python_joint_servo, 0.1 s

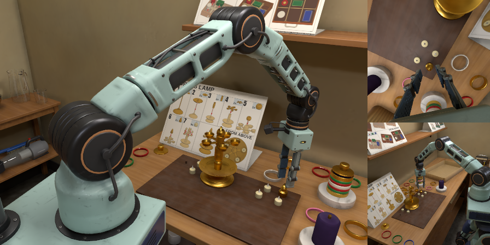R joints 31 59 -3 70 3 51 25, 550 -336 87, 0 0 -100, 87 50 0, 44. Torso joints 409. Base. Camera -314 -284 624, 86 31 -41, 35 -94 2
arm.servo_j([0.540, 1.030, -0.057, 1.220, 0.060, 0.897, 0.445])
arm.gripper.move(0.044)
torso.move(0.409)
base.move(0.000, 0.000, 0.000)

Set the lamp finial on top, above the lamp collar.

arm.servo_j([0.541, 1.048, -0.057, 1.210, 0.061, 0.889, 0.445])
